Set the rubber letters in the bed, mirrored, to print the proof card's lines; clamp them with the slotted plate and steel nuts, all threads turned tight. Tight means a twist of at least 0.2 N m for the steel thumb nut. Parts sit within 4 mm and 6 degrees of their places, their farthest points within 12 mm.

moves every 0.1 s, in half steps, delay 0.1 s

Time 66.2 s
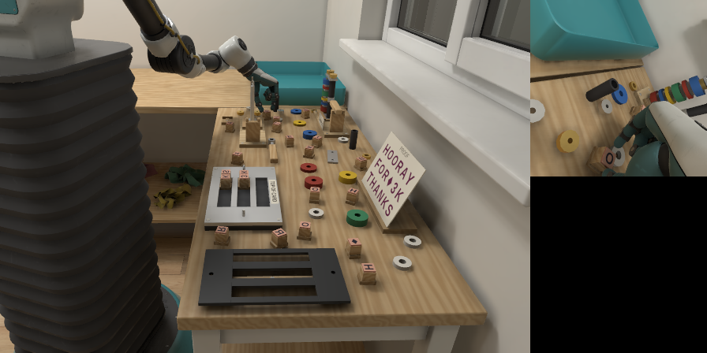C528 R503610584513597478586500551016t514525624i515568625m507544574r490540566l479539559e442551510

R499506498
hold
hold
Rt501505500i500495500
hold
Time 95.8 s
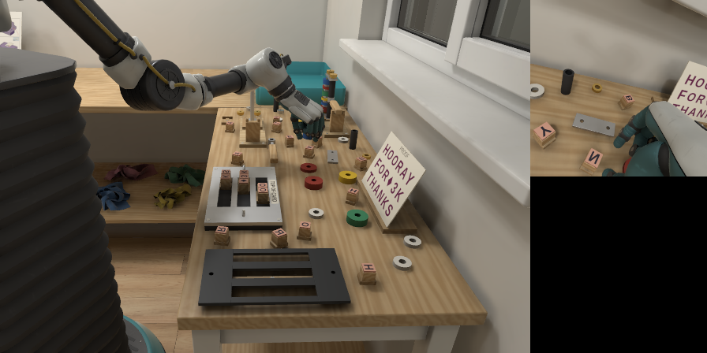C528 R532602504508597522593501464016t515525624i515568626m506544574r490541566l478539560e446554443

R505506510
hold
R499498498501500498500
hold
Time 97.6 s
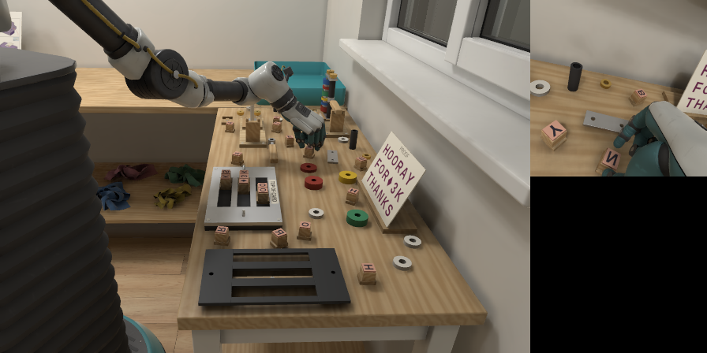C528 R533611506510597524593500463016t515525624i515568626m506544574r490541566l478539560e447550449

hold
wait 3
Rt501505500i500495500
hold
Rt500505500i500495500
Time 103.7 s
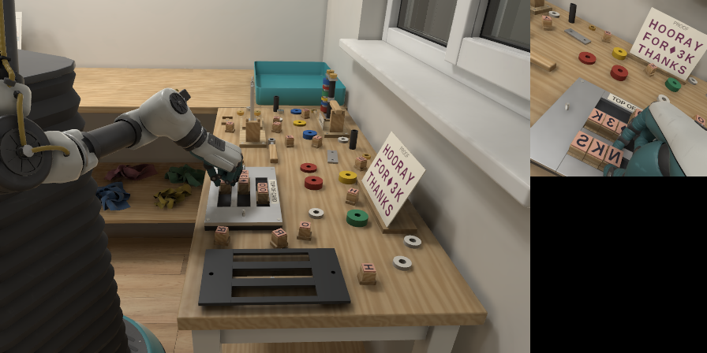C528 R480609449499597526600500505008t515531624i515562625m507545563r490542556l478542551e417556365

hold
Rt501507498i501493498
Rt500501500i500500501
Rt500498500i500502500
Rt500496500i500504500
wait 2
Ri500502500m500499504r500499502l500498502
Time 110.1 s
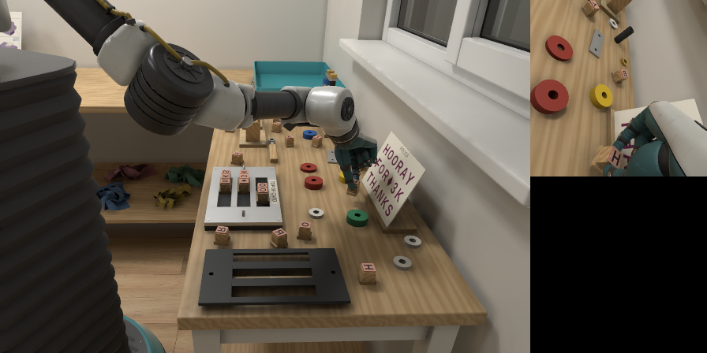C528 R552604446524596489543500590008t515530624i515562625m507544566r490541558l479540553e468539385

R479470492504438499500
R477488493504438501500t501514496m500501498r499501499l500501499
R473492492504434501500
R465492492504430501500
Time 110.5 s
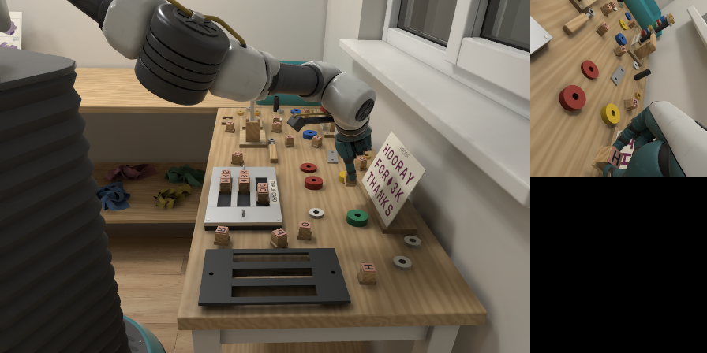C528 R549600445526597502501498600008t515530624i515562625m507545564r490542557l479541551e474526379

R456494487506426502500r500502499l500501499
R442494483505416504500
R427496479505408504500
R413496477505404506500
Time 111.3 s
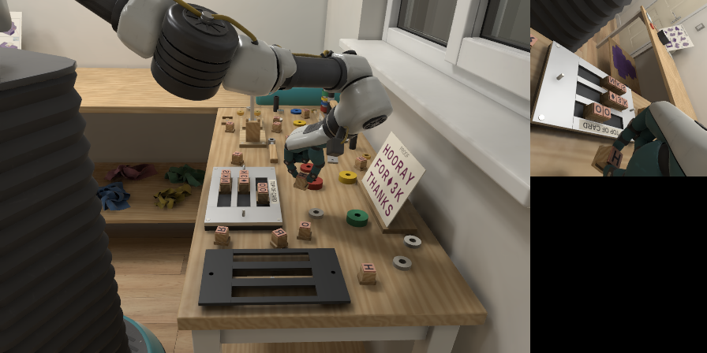C528 R519599438501596528407491536008t515530624i515562625m507545563r490543556l478542550e477526385

R411498476501438504500
R436502483499458504500
R461506491499474504500
R482504497
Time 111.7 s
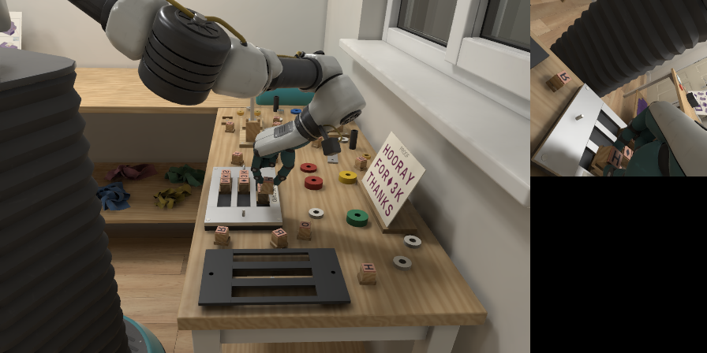C528 R503600433489596526401489499008t515530624i515562625m507545563r490543556l478542550e475527381

hold
hold
R498500501
R498510501
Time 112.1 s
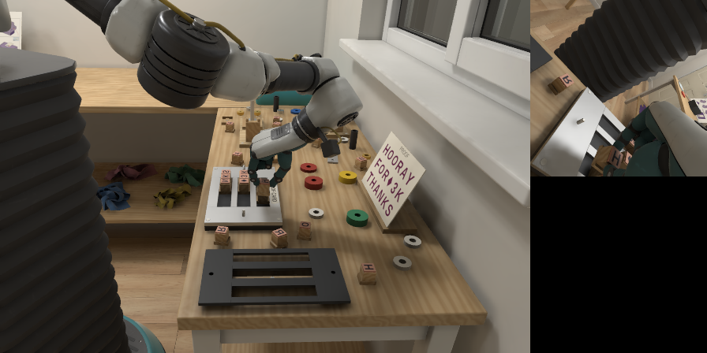C528 R502600433487596525401488496008t515530624i515562625m507545563r490543556l478542550e474528381

R498518501
R496520505498500499500
R496516507
R496514505
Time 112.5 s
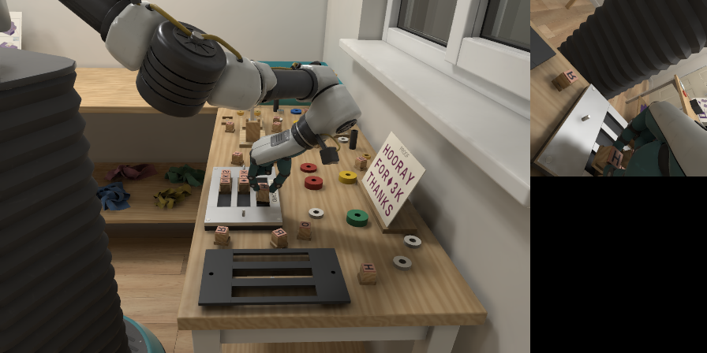C528 R502604433487596525401487496008t515530624i515562625m507545563r490543556l478542550e473532383

R497510503
R498508501
R498506499
R502504501
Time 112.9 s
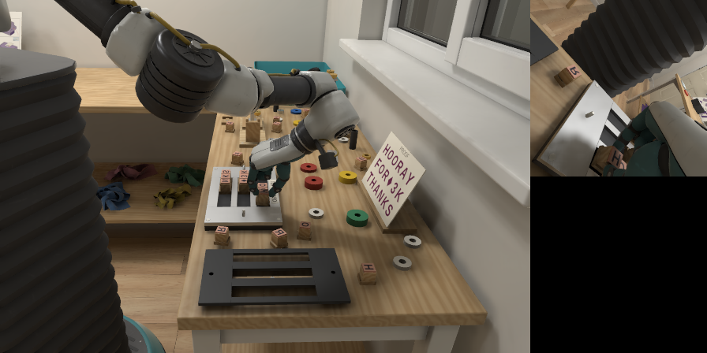C528 R502607434487596525401487496008t515530624i515562625m507545563r490543556l478542550e472534386

R504500501501500498500
R500502500500500492500
R494504498501500484500
R490504497501500482500
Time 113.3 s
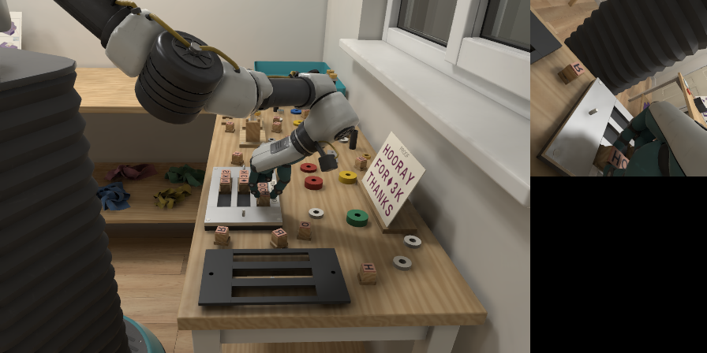C528 R502608434490596525401491496008t515530624i515562625m507545563r490543556l478542550e471535386

R490502497501500484500
R492500500
hold
R498498501
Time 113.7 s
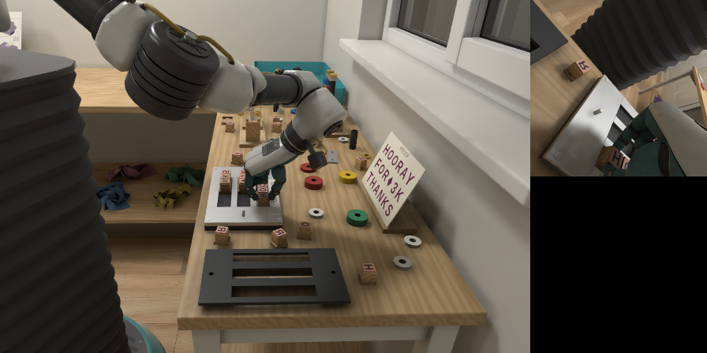C528 R502609433499597525400500496008t515530624i515562625m507545563r490543556l478542550e471531379

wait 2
Rt501507498i501493498
Rt500501500i500499500
Rt500498500i500502500
Rt500496500i500504500
Ri500504500
hold
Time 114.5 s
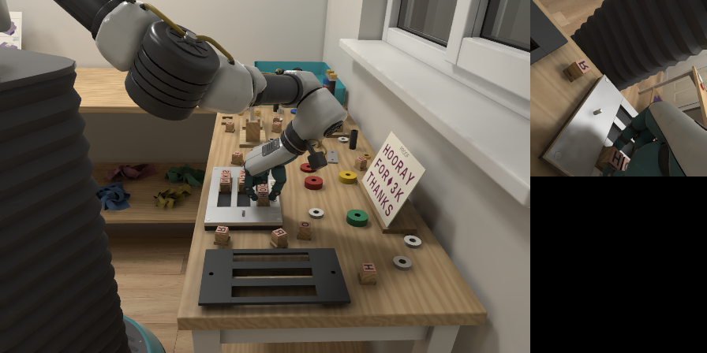C528 R501609433499597525400500496012t514528624i515564625m507545563r490543556l478542550e471531379

Ri500502500m500499505r500499502l500499501
Rm500500506r500498506l501498505
R498488501m500500506r500498504l500498504
R498472501m500500502r500498506l501499506
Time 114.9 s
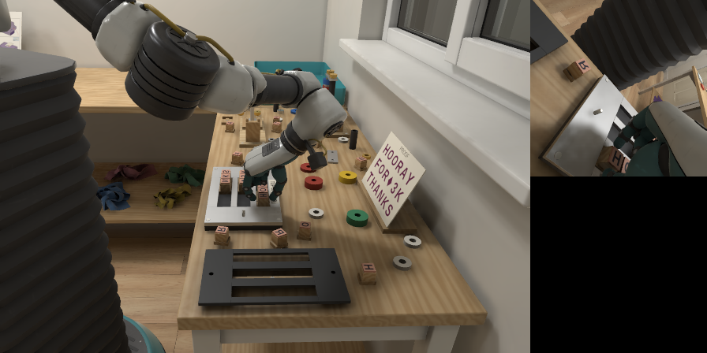C528 R501609433499597525400500496015t514526624i515568625m507544567r490542558l478541552e471531379

R503460484496492499500t501500500m499500502r500499505
R510460457490478499500m499500502r500499505l501500504
R518470430482464497500r500500502
R524484409476454495500m500500502r500500501
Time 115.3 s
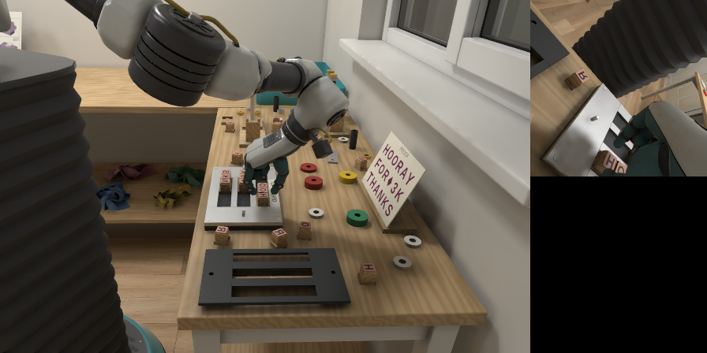C528 R503603430498597522401500489016t515526624i515568625m506544570r490540565l479539558e474525377

R526492403475450493500m500500502
R522496411478452491500m500500502
R516500432481462492500m500500502
R507506456487476494500
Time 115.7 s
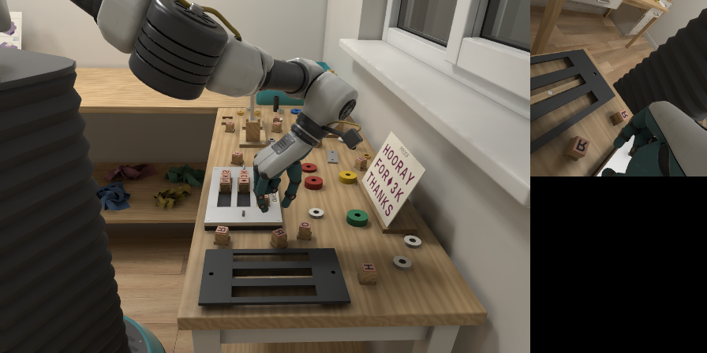C528 R508602411498600506410501457015t515526624i515568625m506544572r490540566l479539559e474523375

R502508480
R498504493496496499500m500500501
hold
hold
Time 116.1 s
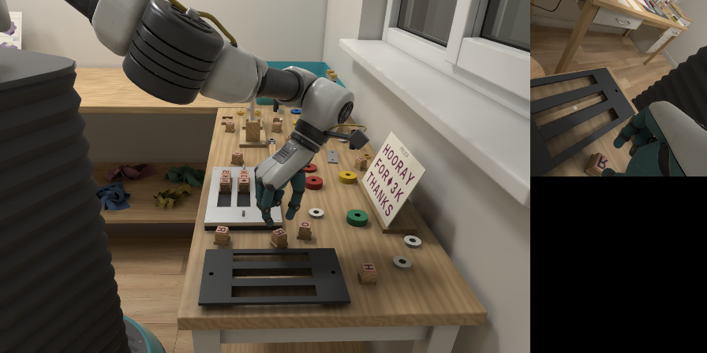C528 R510603404500600500415500447015t515526624i515568625m506544574r490540566l479539559e473525374

hold
R498508501
R499520504
R497530503
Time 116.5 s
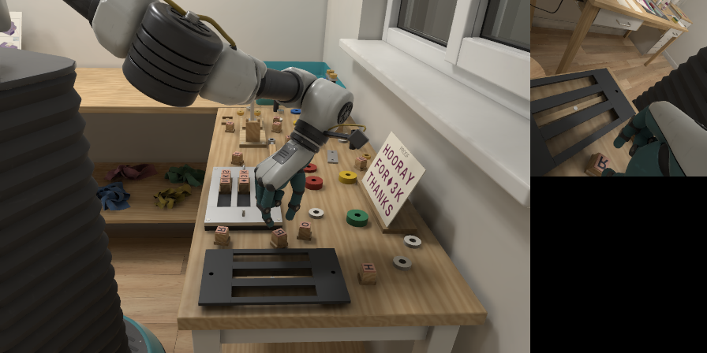C528 R510604404500600500415500447015t515526624i515568625m506544574r490540566l479539559e472526375

R497532503
R498526501
R498518501501500498500
hold
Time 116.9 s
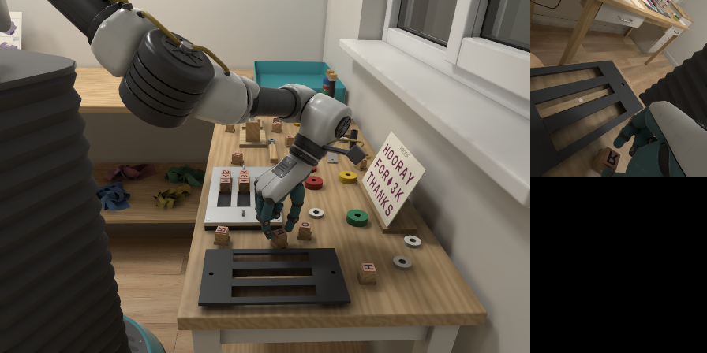C528 R509611405499600500415500447015t515526624i515568625m506544574r490540566l479539559e469534379

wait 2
R498496501
hold
Rt500505500i500495500
hold
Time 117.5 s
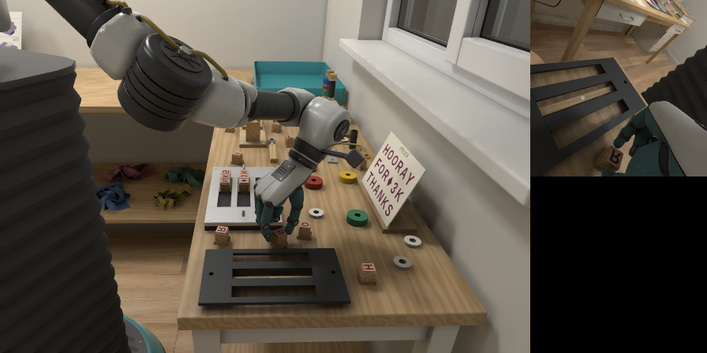C528 R509612405500600500415500447015t515526624i515568625m506544574r490540566l479539559e468535379

Ri500495500
Rt500504500i500495500
Rt500503499i500496499
Rt500508498i501491497m500500498r500500498l500500499
Rt501513496i502486495m500500497r500500497l500500497
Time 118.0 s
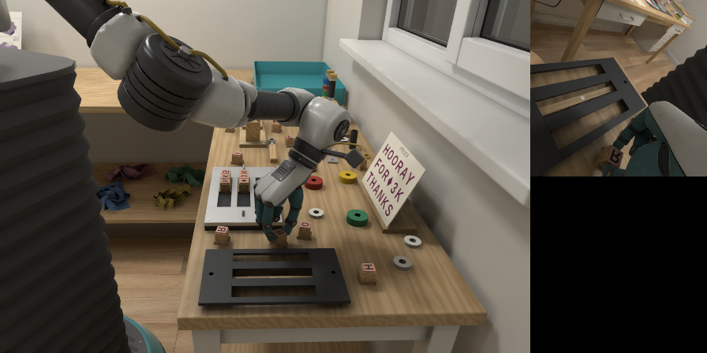C528 R509612405500600500415500447009t515530625i515564626m506544574r490540566l479539559e468535379

Rt501514496m500500497
Rt501515496i502487496m500500497r500500497
Rm500500497r500500497l501501498
R498486499m500500497l501501498
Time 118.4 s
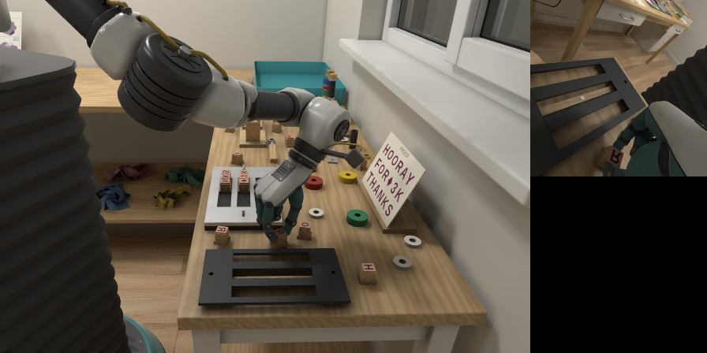C528 R509612405500600500415500447008t515530624i515562625m506544570r490540562l479540556e468535379

R500470500m500500497r500500497l501501498
R495448511501504498500i502486496m500500497l500500498
R485430531501512498500m500500497r500501497l500500498
R469436558501522496500
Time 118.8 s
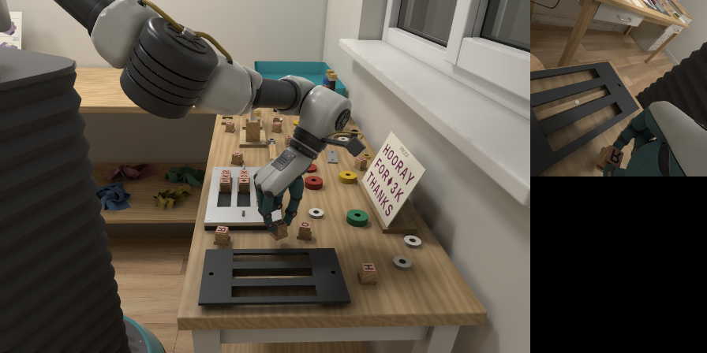C528 R509606406501600501414501449008t515531624i515562625m506544567r490540559l479540553e471530376

R454462587504532495500m500500497l500501498
R444486605504538493500
R444494613505542491500m500501498r500501499
R447498610503540490500
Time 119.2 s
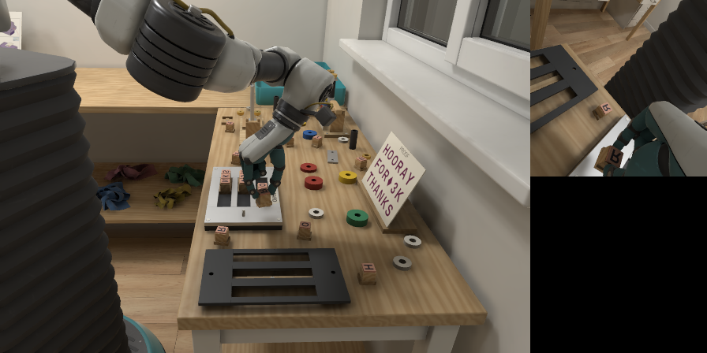C528 R500599424506600501405506470008t515531624i515562626m506544564r490541557l478541551e473524375

R450498600502538492500
R461502578502530494500r499501499
R475506551501518496500
R486506527501510498500
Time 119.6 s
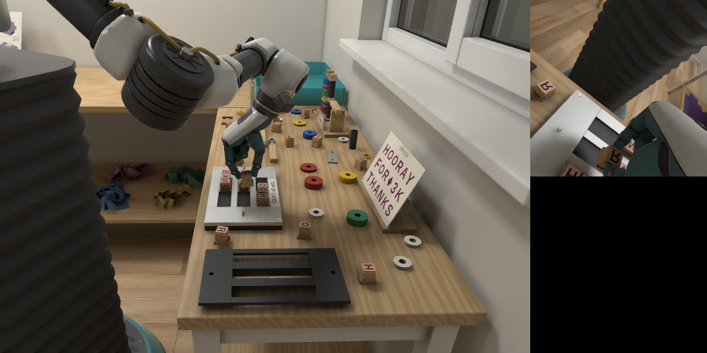C528 R491600442512599500401511493008t515531624i515562626m506545563r490542556l478541551e469536381

hold
hold
R498498499
hold
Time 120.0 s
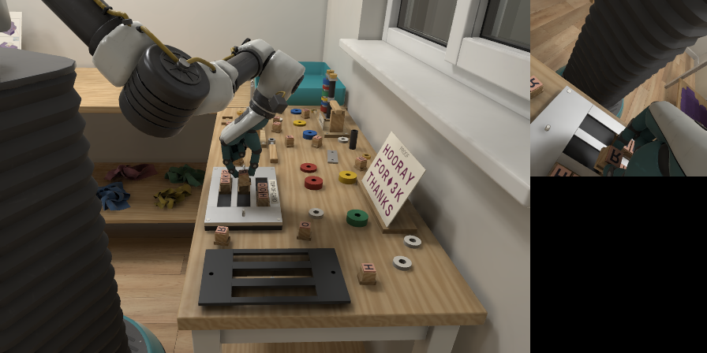C528 R491600444512599500401512496008t515531624i515562626m506545563r490543556l478541551e467539383

hold
hold
R500498500
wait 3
R498510501
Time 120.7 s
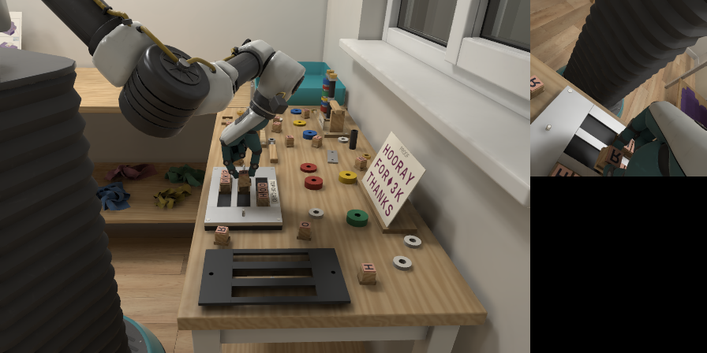C528 R491601444512599500401512496008t515531624i515562626m506545563r490543556l478541551e467539383

R498520501501500498500
R498526501
R498522499
R498516499
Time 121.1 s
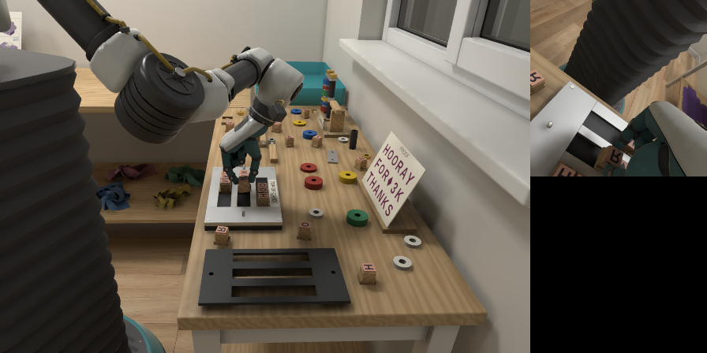C528 R491605444513599500401513496008t515531624i515562626m506545563r490543556l478541551e465542384

R498512501
R496506505
R494502507
R496502505500500506500
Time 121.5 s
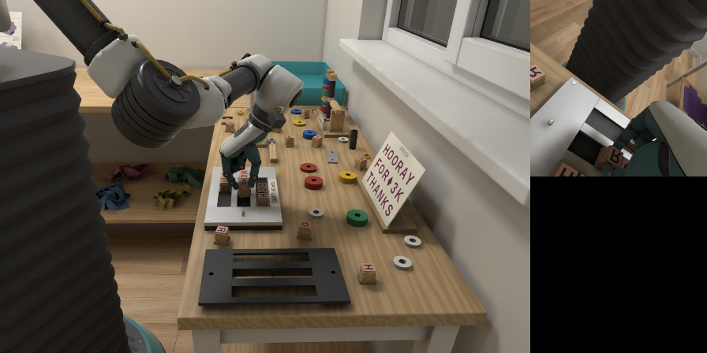C528 R490608444513599500401513496008t515531624i515562626m506545563r490543556l478541551e463545386

R501504502500500515500
R506506502499500518500
R508506500499502516500
R506506502
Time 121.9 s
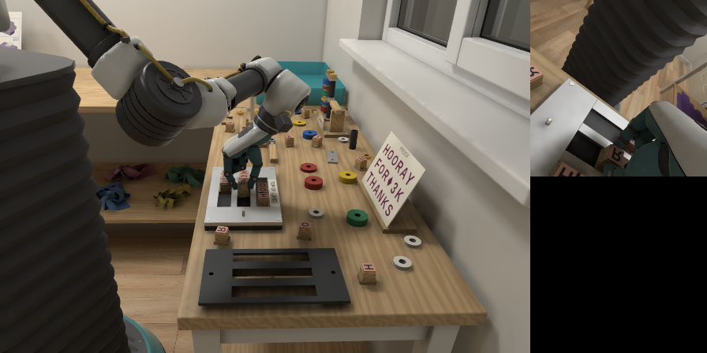C528 R490608444503600500400503496008t515532624i515563626m506545563r490543556l478541551e463546390

Rt502511497
hold
R502502501500500500500
hold
R502492501
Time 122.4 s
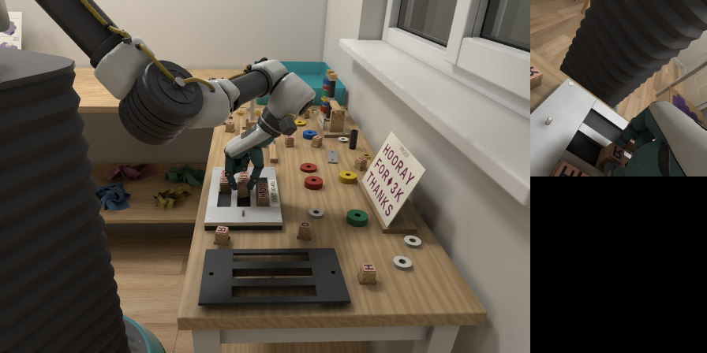C528 R491609444501600500400501496007t515533624i515565626m506545563r490543556l478541551e463546392

R502476501
R500464500i503483494
R498458501
R496466501t500513496
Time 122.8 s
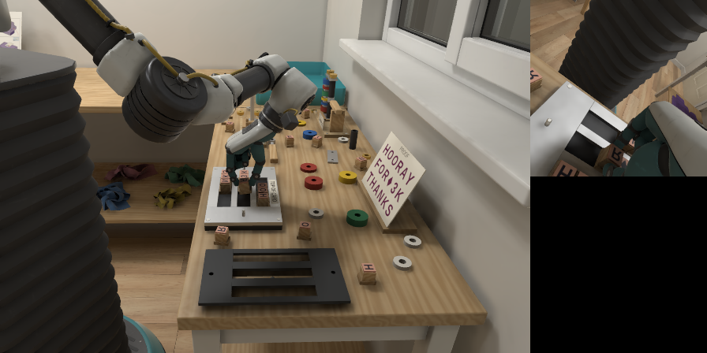C528 R491605444501600500400501496008t516531624i515563626m506545563r490543556l478541551e465544390

R496480501i502487496
hold
hold
hold
